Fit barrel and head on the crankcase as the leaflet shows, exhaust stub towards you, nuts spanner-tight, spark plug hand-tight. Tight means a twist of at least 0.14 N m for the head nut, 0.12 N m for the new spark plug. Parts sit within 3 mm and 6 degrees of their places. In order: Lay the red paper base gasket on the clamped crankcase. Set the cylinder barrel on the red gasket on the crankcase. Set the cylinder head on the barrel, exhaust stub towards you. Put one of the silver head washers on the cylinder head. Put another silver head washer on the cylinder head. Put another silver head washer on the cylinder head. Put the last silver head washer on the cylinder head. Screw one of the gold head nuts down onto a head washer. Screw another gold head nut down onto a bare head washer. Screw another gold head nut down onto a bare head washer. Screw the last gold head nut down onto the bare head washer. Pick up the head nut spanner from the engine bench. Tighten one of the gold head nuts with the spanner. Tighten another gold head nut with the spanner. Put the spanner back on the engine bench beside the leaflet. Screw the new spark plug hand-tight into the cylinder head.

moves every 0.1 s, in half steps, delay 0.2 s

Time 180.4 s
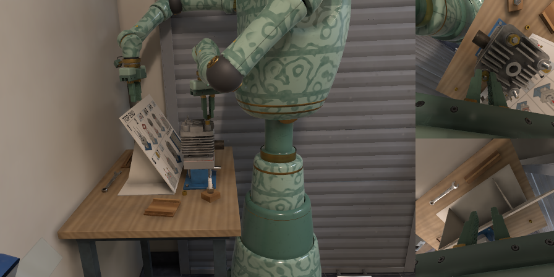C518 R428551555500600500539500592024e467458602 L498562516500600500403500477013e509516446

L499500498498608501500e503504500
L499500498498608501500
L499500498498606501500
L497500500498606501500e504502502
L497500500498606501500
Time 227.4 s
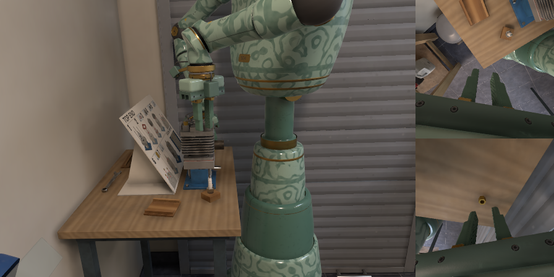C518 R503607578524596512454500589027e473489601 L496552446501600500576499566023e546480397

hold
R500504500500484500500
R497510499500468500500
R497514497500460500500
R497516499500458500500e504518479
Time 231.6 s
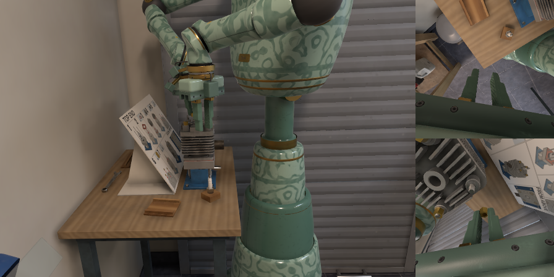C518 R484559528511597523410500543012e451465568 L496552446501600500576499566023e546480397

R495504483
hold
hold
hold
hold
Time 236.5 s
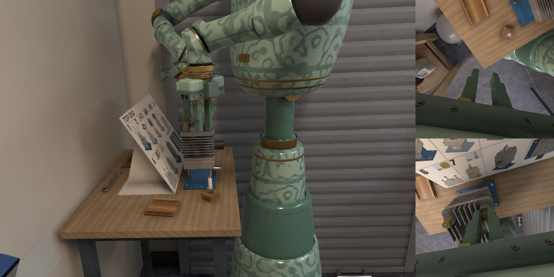C518 R480561517500600500518499598012e458478580 L496552446501600500576499566023e546480397

R503500501500610500500e516522513
R503500501498608501500e507510506
R501500502498608501500e501502502
R500500500498608501500e503502501
R500500500498612501500e502502499
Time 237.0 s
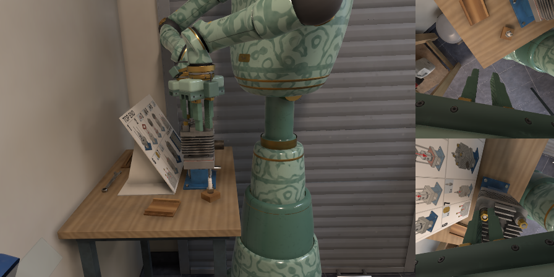C518 R480561517500600500594500535012e463485584 L496552446501600500576499566023e546480397

R500500500498610501500e502502499
R500500500501608502500e502502499
R500500500501608502500e499500498
R500500500499610503500e500500500
R500500500498610501500e498498501
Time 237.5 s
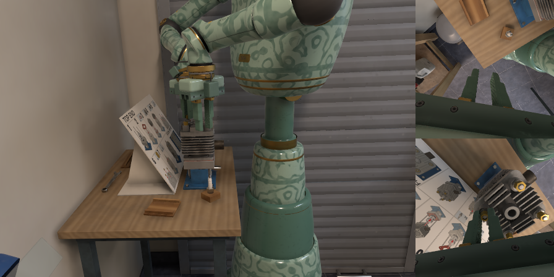C518 R480561517500600501579500438012e463486585 L496552446501600500576499566023e546480397

R501500502498610501500e503502501
R499500503501610502500e502502499
R499500503501610502500e502502499
R499500503501610502500e500500500
R499500503500610500500e497498499
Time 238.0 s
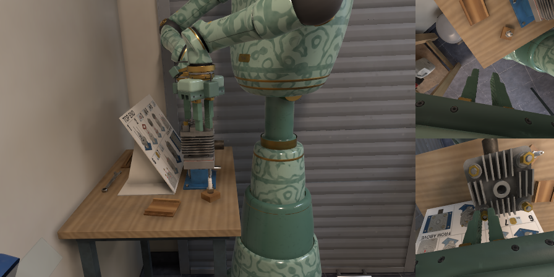C518 R480561517500600500488500401012e463486585 L496552446501600500576499566023e546480397

R499500503500612500500
R499500503501612502500e517520510
R499500503501602502500e514514507
R502500504501564502500
R502500504500522500508
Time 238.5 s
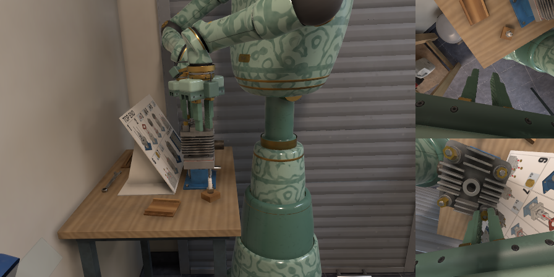C518 R480561517500600500409500459012e465488586 L496552445501600500576499566023e546480397

hold
hold
hold
R499498498501492502500
R499498498500452500500
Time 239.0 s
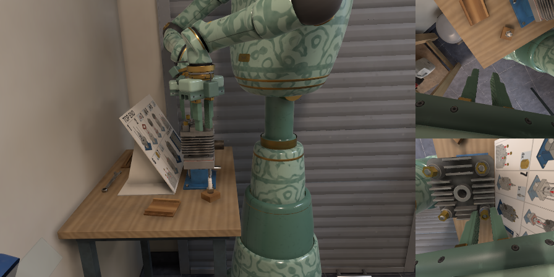C518 R480561517500600500401500487020e466489586 L496552446501600500576499566023e546480397

R500500500500408500500
R500500500500386500500e469464483
R502498499502384499500
R500498500502384499500
R500498500501384497500
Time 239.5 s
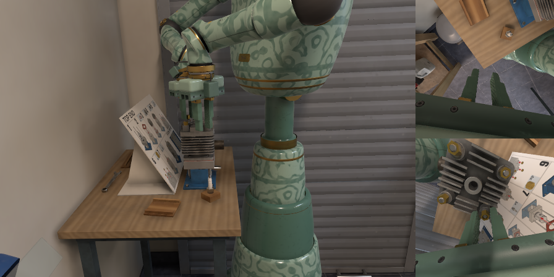C518 R480561517500600500424500436020e462485584 L496552446501600500576499566023e546480397

R500498500499382498500e476462475
R500500500500382500500
R500500500500384500500
R500498500502384499500
R502498499502384499500e481458465
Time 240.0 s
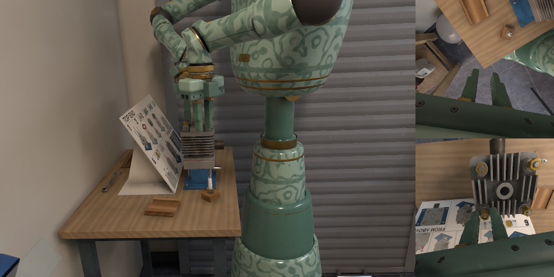C518 R480561517500600500522500402020e456475578 L496552446501600500576499566023e546480397

R502498499500384500500
R500498500500382500500
R500500500502386499500e486458458
R500500500502386499500
R500498500502384499500e495480478
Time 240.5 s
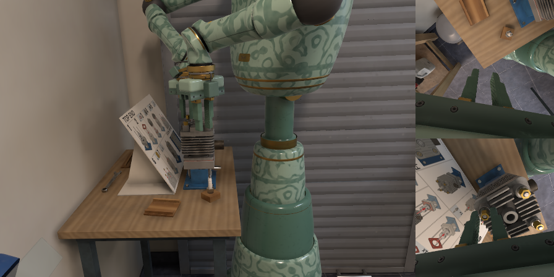C518 R480561517500600500597500475020e451465569 L496552446501600500576499566023e546480397

R502498499502384499500e498496496
R503500501502384499500e500502500
R501498502500382500500e501500502
R500498500500382500500e500498500
R500500500502382499500e500500500
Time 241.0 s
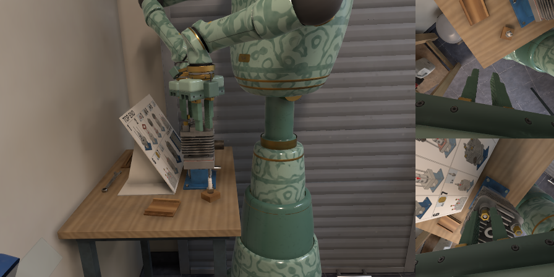C518 R480561517500600501568500574020e450460563 L496552446501600500576499566023e546480397

R502500499502384499500e500502500
R502500499502384499500e499498498
R501500502502394499500e500500500
R500498500500432500500e500502504
R500500500500474500500
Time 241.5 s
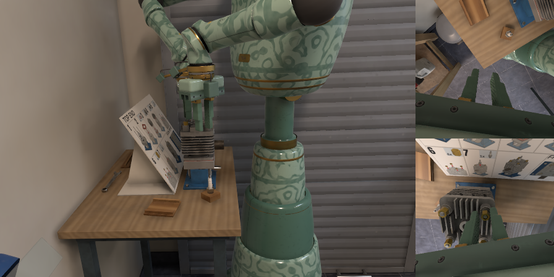C518 R480561517500600500465500594020e450459563 L496552446501600500576499566023e546480397

hold
hold
R500498500500502500489
hold
hold
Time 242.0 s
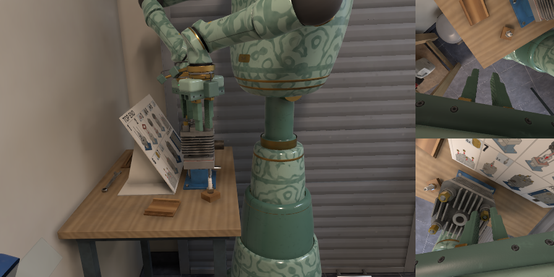C518 R480561517500600500439500579020e449460563 L496552446501600500576499566023e546480397

hold
R502498499500508500500
R502498499500548500500
R502500499498592501500
R503500501498612501500
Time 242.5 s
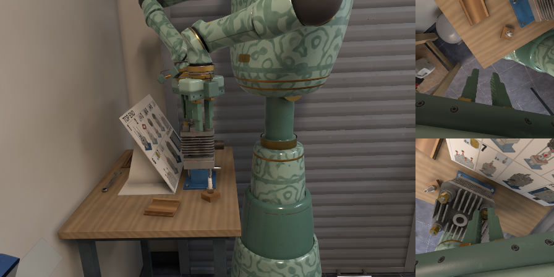C518 R480561517500600501445499583012e450460564 L496552446501600500576499566023e546480397

R503500501498616501500
R503500501500618500500
R502500499498618501500
R502500499498618501500
R502500499498618501500
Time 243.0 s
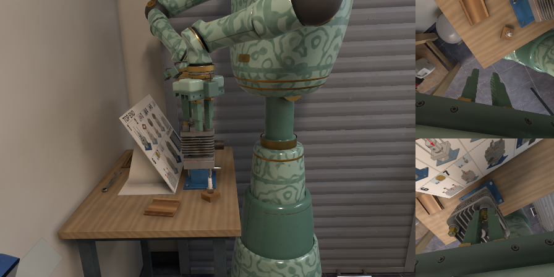C518 R480561517500600501544499590012e453470573 L496552446501600500576499566023e546480397

R502500499498616501500
R502500499498616501500
R502500499498616501500
R500500500498616501500
R500500500498616501500e522526517
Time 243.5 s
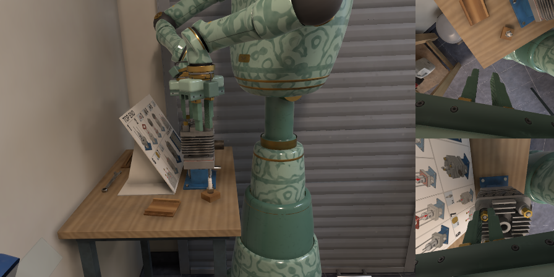C518 R480561517500600501600500502012e459480581 L496552446501600500576499566023e546480397

R500500500499616503500e513514510
R500500500499618503500e506506504
R500500500498618501500e503504503
R500500500499618503500e501502502
R498500501501614502500e500500500
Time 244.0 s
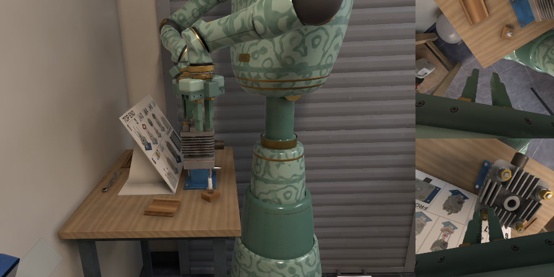C518 R480561517500600500547500412012e463486585 L496552446501600500576499566023e546480397

R499500503500616500500e497498499
R499500503501616502500e497498499
R499500503501618502500e500500500
R499500503500618500500e509508505
R499500503500616500500
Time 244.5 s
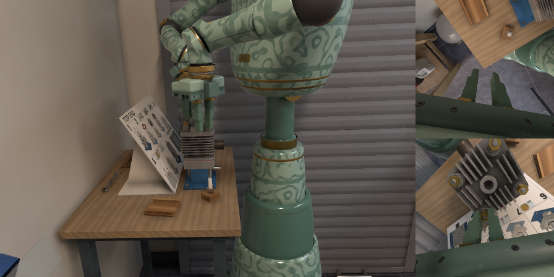C518 R480561517500600500444500417012e463486585 L496552445501600500576499566023e546480397

R499500503501608502500e515516509
R500500504501570502500
R502500504500524500508
hold
hold
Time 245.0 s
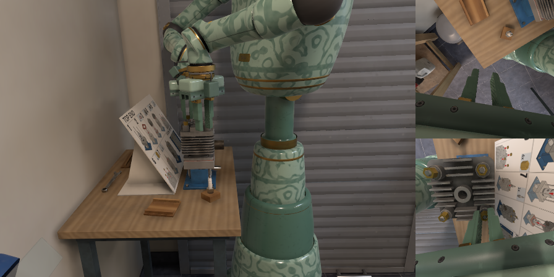C518 R480561517500600500401500488012e466490586 L496552445501600500576499566023e546480397

hold
R500498500501492502500
R499498498500452500500
R500500500500408500500e474470485
R500500500502386499500
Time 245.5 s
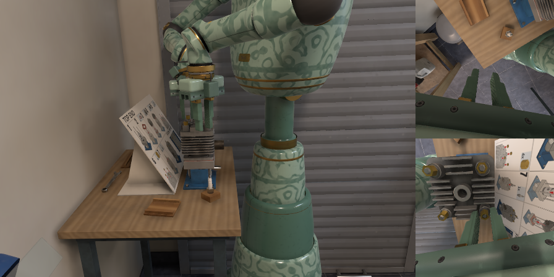C518 R480561517500600500402500482020e466489586 L496552446501600500576499566023e546480397

R502498499502382499500
R502498499501384497500
R500498500499382498500
R500500500500384500500e474462476
R500500500500384500500
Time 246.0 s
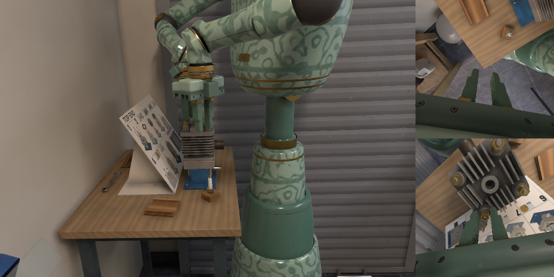C518 R480561517500600501467501406020e460481582 L496552446501600500576499566023e546480397

R500498500502384499500
R500498500502384499500
R502498499500384500500e481460465
R500498500500384500500
R500498500502384499500
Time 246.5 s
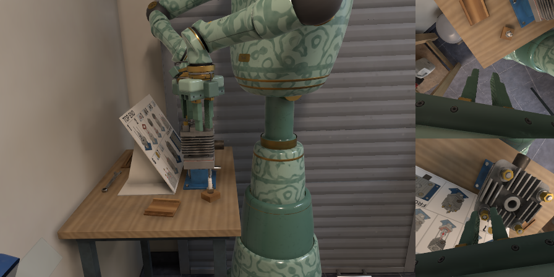C518 R480561517500600500569501427020e454471575 L496552446501600500576499566023e546480397

R502500499502386499500
R500500500502384499500
R500498500502384499500e495478478
R500498500502384499500e499492492
R503500501501384497500e499498503
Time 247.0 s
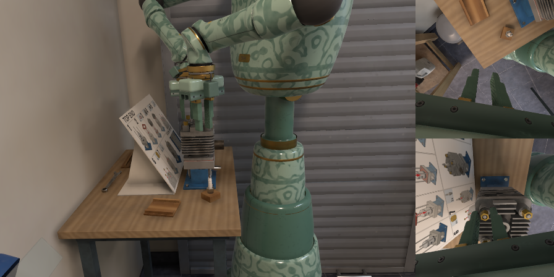C518 R480561517499600500596501527020e450461564 L496552446501600500576499566023e546480397

R501500502501384497500e501502502
R500500500500382500500e499498498
R500500500500382500500e499498498
R502498499500384500500e500500500
R502498499500384500500e500498500
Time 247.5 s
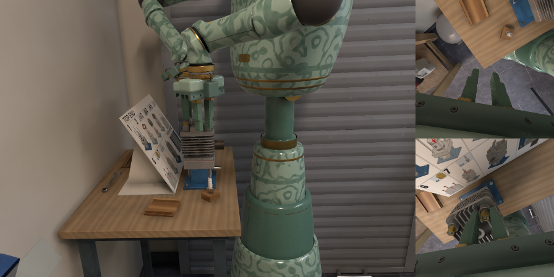C518 R480561517500600500520500598020e450460563 L496552446501600500576499566023e546480397

R500498500502392499500e501502502
R500500500502432499500
R500500500500476500500
hold
hold
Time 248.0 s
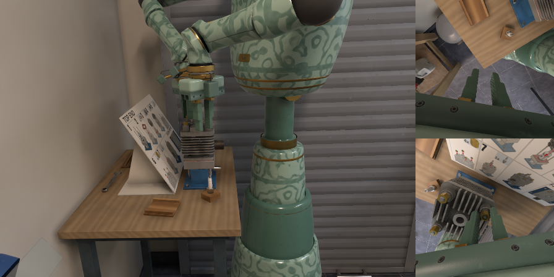C518 R480561517500600500440500580020e450460563 L496552446501600500576499566023e546480397

R500500500500500500489
hold
hold
hold
R503500501500508500500
R503500501500548500500
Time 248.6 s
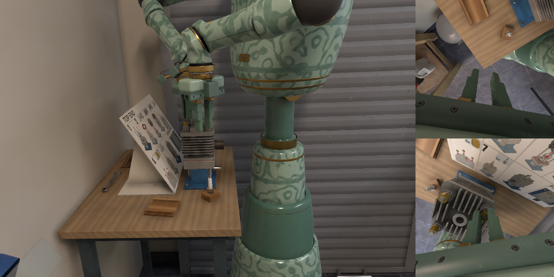C518 R480561517500600500440500580012e449459563 L496552446501600500576499566023e546480397

R503500501500592500500
R503500501500614500500
R503500501498618501500
R503500501498618501500
R503500501500618500500
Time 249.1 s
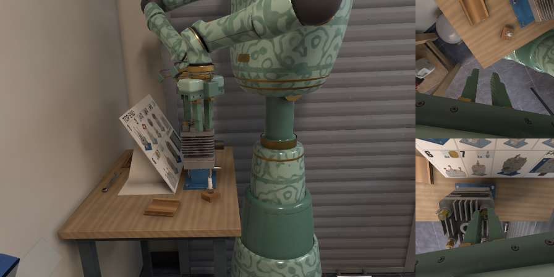C518 R480561517500600501492499600012e451465569 L496552446501600500576499566023e546480397

R502500499500618500500
R502500499498618501500
R502500499498618501500
R502500499498616501500
R502500499498618501500
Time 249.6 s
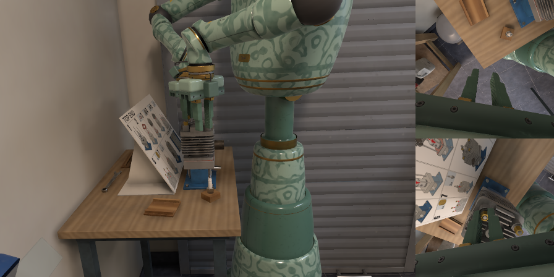C518 R480561517500600501585500553012e456476578 L496552446501600500576499566023e546480397

R502500499498618501500
R500500500498616501500
R500500500498616501500e515518509
R500500500499616503500e503504501
R500500500501618502500e502502499
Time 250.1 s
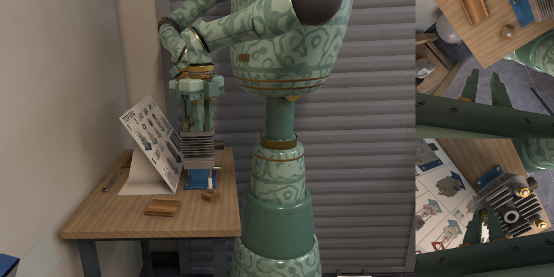C518 R480561517500600500586500449012e463486584 L496552446501600500576499566023e546480397

R498500501500618500500e503502501
R498500501498616501500e500500500
R498500501499616503500e500500500
R499500503501616502500e500502500
R499500503500616500500e497498499
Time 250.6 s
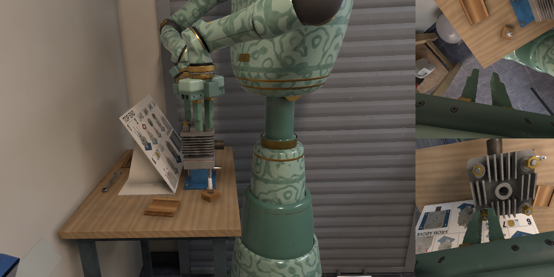C518 R481561517500600500495500400012e464486585 L496552446501600500576499566023e546480397

R499500503500618500500e505506502
R499500503501618502500
R500500504501608502500e517518508
R500500504500568500500
R500500504500526500510
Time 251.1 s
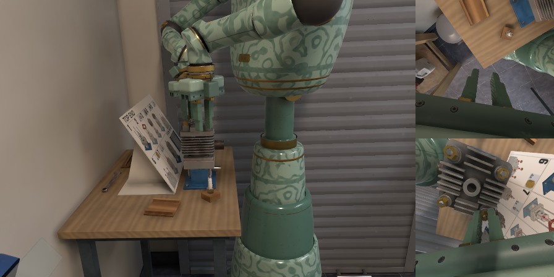C518 R480561517500600500409500459012e465489586 L496552445501600500576499566023e546480397

R500500504500504500508
R501500502500490500500
R502500499502450499500
R501498497502408499500e473470483
R501498497500386500500
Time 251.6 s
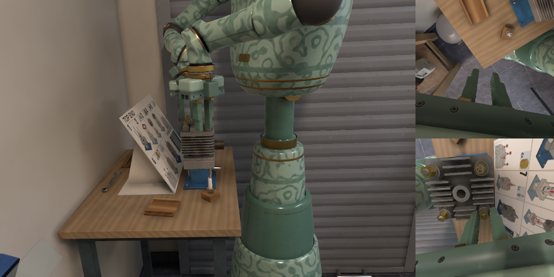C518 R480562517500600500401500486020e466490587 L496552446501600500576499566023e546480397

R500500500500384500500
R501500502502384499500
R501498502502384499500e473462477
R500498500501382497500
R499498498501384497500
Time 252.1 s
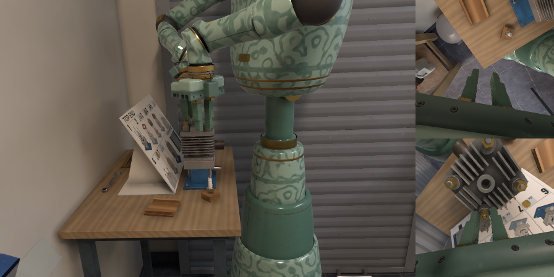C518 R480562517500600500457500410020e460482582 L496552446501600500576499566023e546480397

R502498499500384500500e478462470
R502498499500386500500
R500498500500384500500
R500500500502384499500
R502500499502384499500e484458459
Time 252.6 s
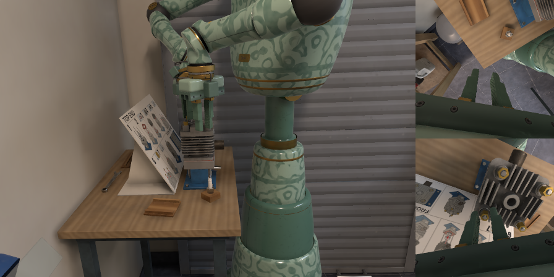C518 R480561517500600500561501420020e453471574 L496552446501600500576499566023e546480397

R500498500502384499500
R500498500502384499500
R500500500501384497500e496482480
R500498500501384497500e500500500
R501498502500384500500e501502502
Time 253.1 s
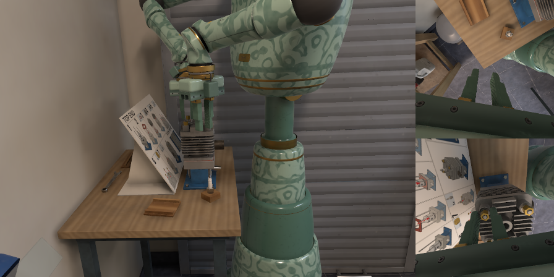C518 R480562517499600501599501517020e450460564 L496552446501600500576499566023e546480397

R501500502500384500500e500498496
R502500499502384499500e500500500
R502498499502384499500e501502497
R500500500500384500500e500500500
R500500500500382500500e500500500
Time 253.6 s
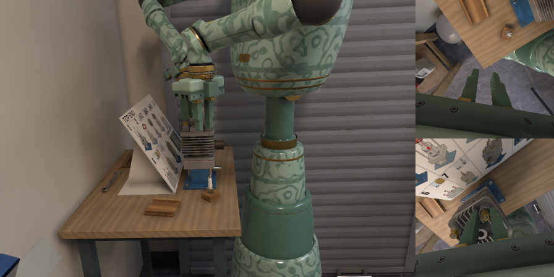C518 R480562517500600500531500595020e450460563 L496552446501600500576499566023e546480397

R501498502502392499500e500500500
R503498501502430499500
R500500500
hold
R500500500
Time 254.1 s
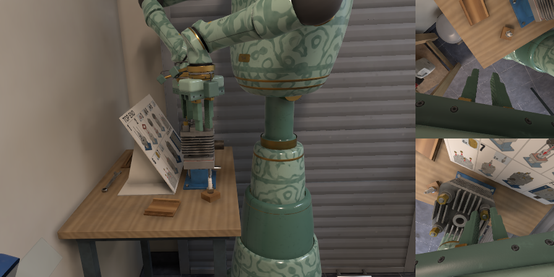C518 R480561517500600501441500581020e449459563 L496552446501600500576499566023e546480397

R500498500500500500489
hold
hold
hold
R500498500500508500500
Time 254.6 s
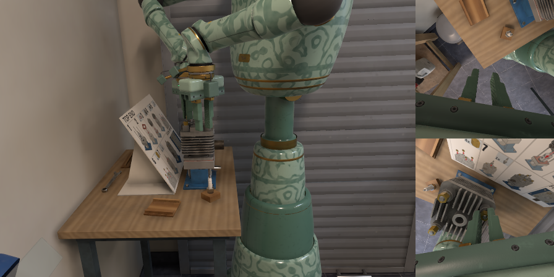C518 R480562517500600501440500580012e449459563 L496552446501600500576499566023e546480397

R500500500498548501500
R502500499498592501500
R502500499500614500500
R502500499498616501500
R502500499498618501500
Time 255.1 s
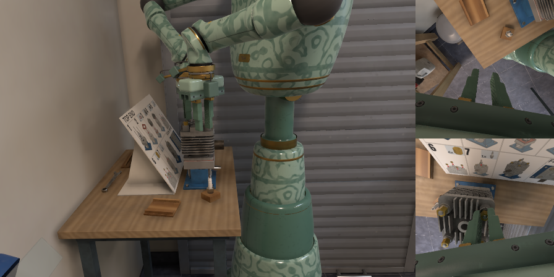C518 R480562517500600501481499598012e450463567 L496552446501600500576499566023e546480397

R502500499498616501500
R502500499498616501500
R502500499498616501500
R502500499498616501500
R500500500498618501500
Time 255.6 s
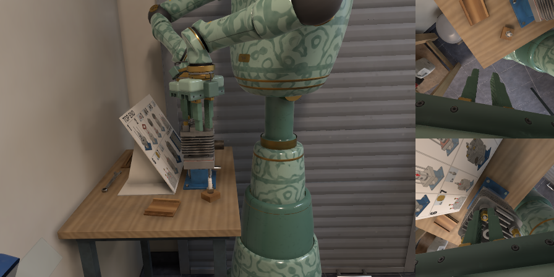C518 R480562517500600501578500562012e455474576 L496552446501600500576499566023e546480397

R500500500498616501500
R500500500498616501500
R500500500499616503500
R500500500499614503500e514516512
R500500500499616503500e504504505
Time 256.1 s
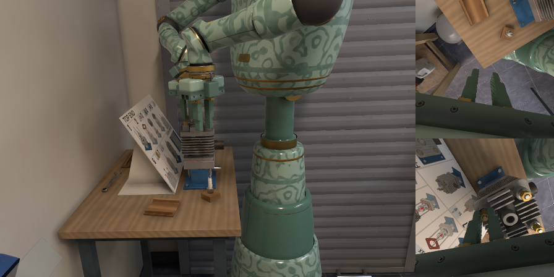C518 R480562517501600501591500458012e461484583 L496552446501600500576499566023e546480397

R500500500499616503500e501502502
R501500502499616503500e501502502
R501500502501614502500e500500500
R499500503500618500500e500500500
R499500503500616500500e500500500
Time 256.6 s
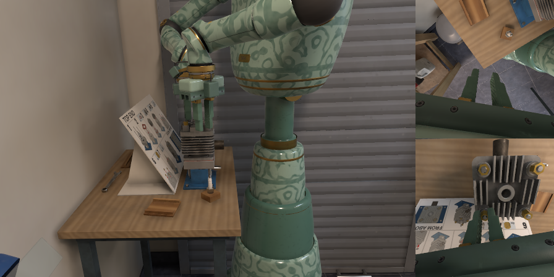C518 R480562517500600500506500400012e464487585 L496552446501600500576499566023e546480397

R499500503501618502500e499498498
R499500503501618502500e505506502
R501500502500616500500
R501500502500608500500e515518509
R502500504500570500500
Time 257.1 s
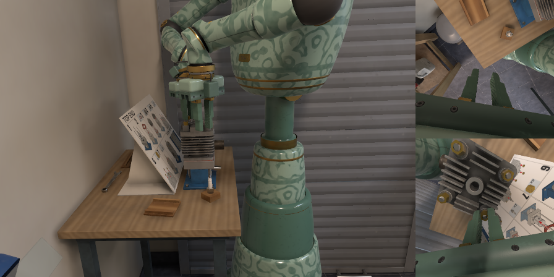C518 R480562517500600500414500449012e464487585 L496552445501600500576499566023e546480397

R502500504500526500508
hold
R501500502
hold
R502500499500490500500
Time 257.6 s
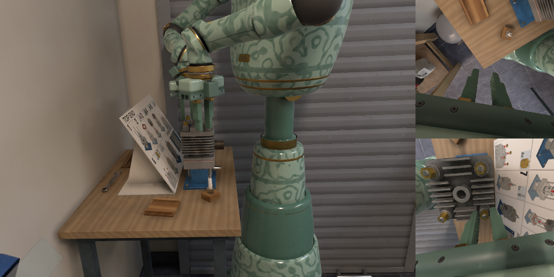C518 R480562517500600500401500489020e467490586 L496552446501600500576499566023e546480397

R502498499500452500500
R500498500500412500500e474470485
R499498498500392500500
R500500500502388499500
R500500500502388499500
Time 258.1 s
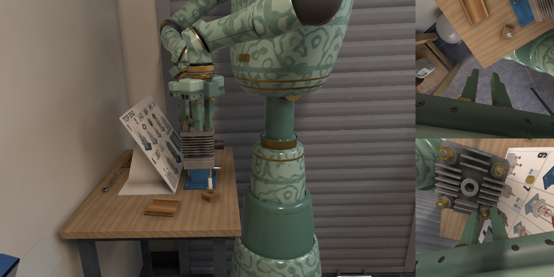C518 R480562517500600500416500446020e464487585 L496552446501600500576499566023e546480397

R500498500500388500500
R500498500500390500500e474462476
R500498500502388499500
R500498500502388499500
R502500499501388497500
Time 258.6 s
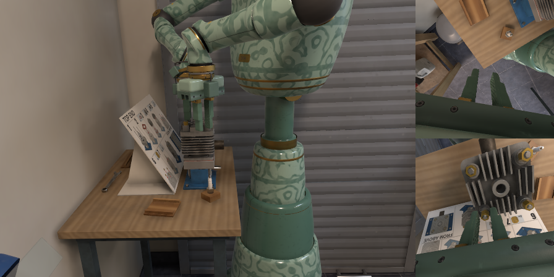C518 R480562517499600500504500400020e457478580 L496552446501600500576499566023e546480397

R502500499501388497500e482462469
R500498500500390500500
R500498500500390500500
R502498499500390500500e485458461
R502498499502388499500
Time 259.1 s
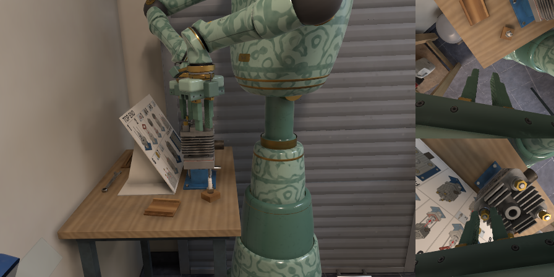C518 R480562517500600500589500454020e452468571 L496552446501600500576499566023e546480397

R500498500502388499500e494474470
R500500500502388499500e498490490
R501500502502388499500e499498498
R501500502500388500500e500500500
R502500499500396500500e499500503
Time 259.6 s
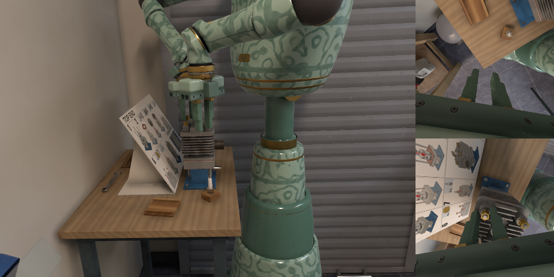C518 R480562517500600501585500553020e450460563 L496552446501600500576499566023e546480397

R502498499502434499500
R500498500502476499500e501502502
hold
hold
R501500502500502500489
